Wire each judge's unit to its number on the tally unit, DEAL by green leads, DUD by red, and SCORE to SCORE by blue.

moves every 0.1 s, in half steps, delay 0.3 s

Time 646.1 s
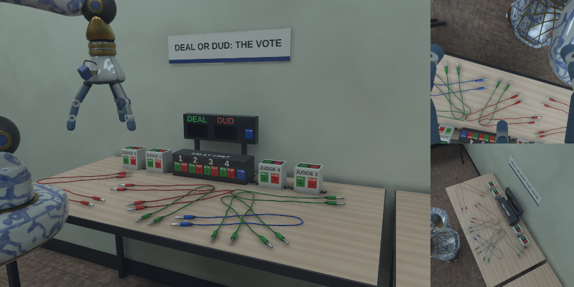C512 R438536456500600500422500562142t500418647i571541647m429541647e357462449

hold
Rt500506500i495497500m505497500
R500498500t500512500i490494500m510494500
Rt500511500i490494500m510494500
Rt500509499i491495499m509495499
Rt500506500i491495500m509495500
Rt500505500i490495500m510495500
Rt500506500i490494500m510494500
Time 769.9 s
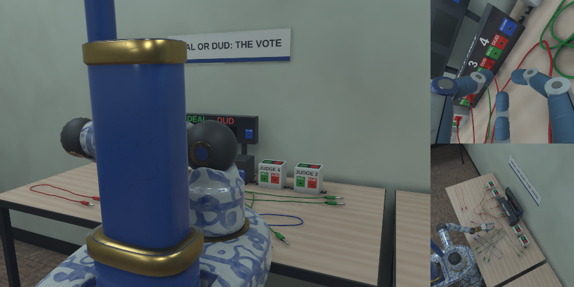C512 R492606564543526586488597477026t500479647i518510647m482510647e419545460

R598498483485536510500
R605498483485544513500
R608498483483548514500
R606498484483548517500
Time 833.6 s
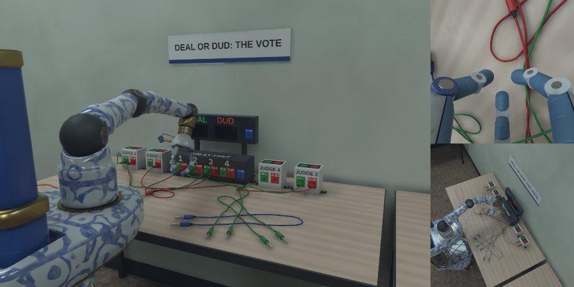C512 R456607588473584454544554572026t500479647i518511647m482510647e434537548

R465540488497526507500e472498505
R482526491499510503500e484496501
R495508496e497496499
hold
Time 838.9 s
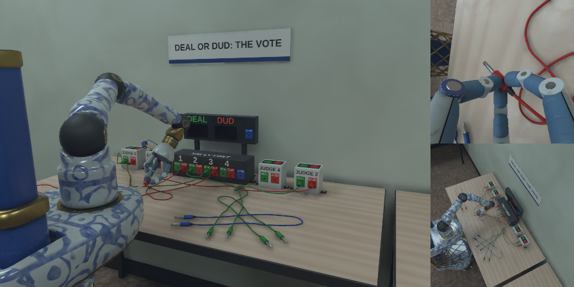C512 R437607567461577450546564562008t500491643i513505645m488505645e412521546

R527498532494414499500e473536507
R523500533496414498500e454526500
R522500531496414498500e444510493
R523500530496414498500e437494485
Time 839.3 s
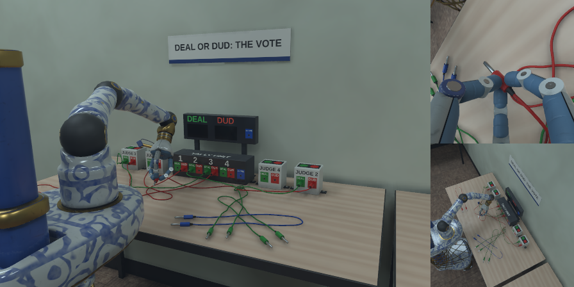C512 R444606571493575434506567574008t500491643i513505644m488504645e411527548

R522500531496412498500e426484478
R520498530498412497500e417476472
R519500528499414496500e420466465
R521500527499412496500
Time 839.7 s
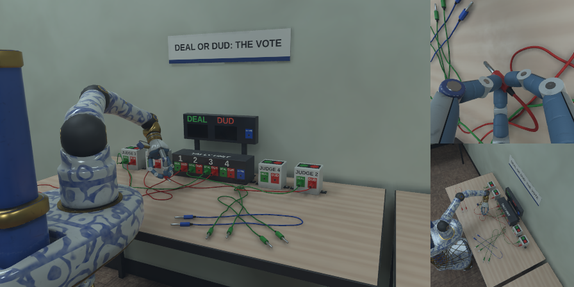C512 R451607579540572444456569558008t500491644i513505644m487504645e396529546

R522500529499412496500
R524500527501414494500
R525502526501414494500
R526504528502414496500
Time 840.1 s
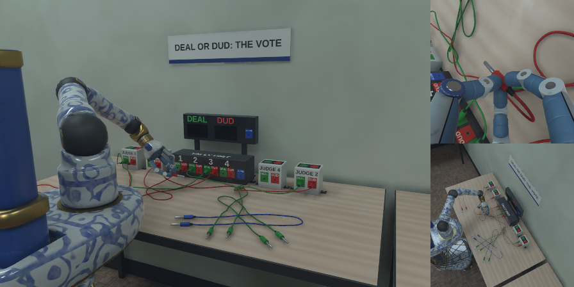C512 R457607587568571479432571519008t500491644i513505644m487504645e382521538

R528506530502414496500
R529506531502414496500
R532508532503414498500
R533514533504418499500e548510530
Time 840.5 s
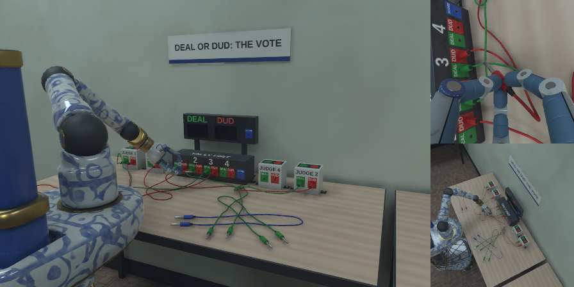C512 R463608595569568525436573476008t500491644i512505644m487504645e378514532

R531522534504428499500e563524542
R529530536504454499500
R525534533503480501500
R516522523
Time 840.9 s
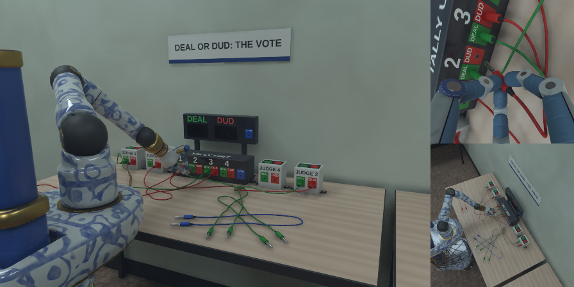C512 R468611604544566561462575445008t500491643i512504644m487504645e386516538

R506508508501498502500
Rt500503499i490497496m511497495
hold
R500498500502500499500
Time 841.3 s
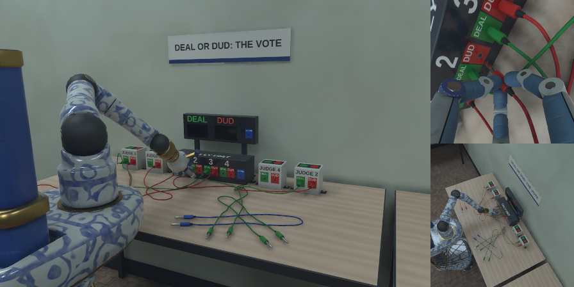C512 R471616609538566565467575443008t500491643i512504644m487504645e392521542

R506498505502498492500i489496495m511496495
R510498510499498484500t500504499
R508498512496498481500
R504498509496500483500t500504498m512496494
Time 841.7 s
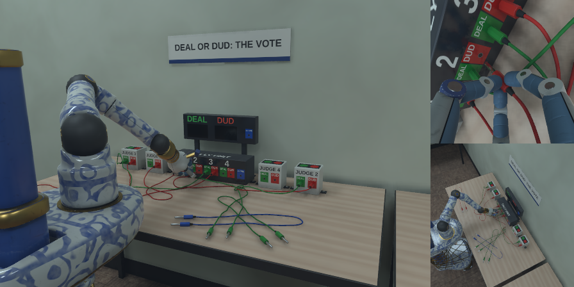C512 R472616610539565566469576443008t500491644i512504645m488504645e391523542

R506498513496500491500i488496495
R507500514t500504498
R506500513
R506500513
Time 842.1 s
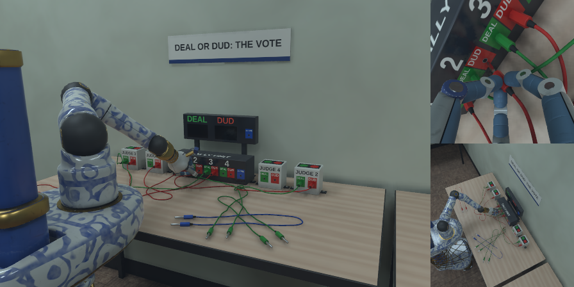C512 R474615612545562564478577440007t500492644i512504645m488505645e387528542

R505500511m511494495
Rm511495495
Rt500502499
R502500499t500493504i503504503m496503503
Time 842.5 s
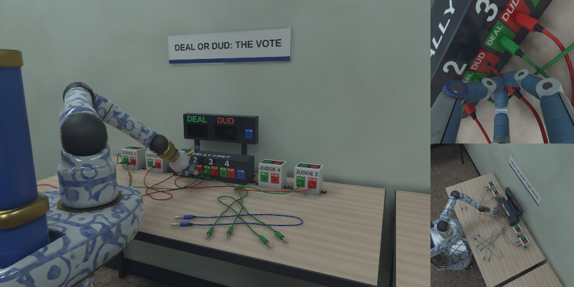C512 R474615614545562564479577440002t500495643i511502645m490504644e389528543

Rt500498504i499501503m500500503
R500500500i498501502
Rt500503501i496498500m503498501
Rt500505500i495497500m505497500
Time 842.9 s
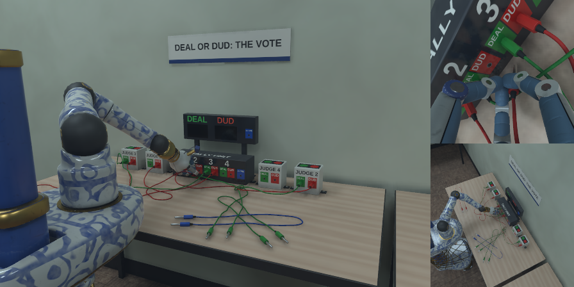C512 R474615614545562564479577440005t500490646i510505646m491505646e389528543

Rt500505500i495497500m506497500
R500498500498500501500t500496499i502502499m498501498
R498488494497504507500t500490499i507505499m492505498
R494478487496506512500t500500498i499500498m499501497
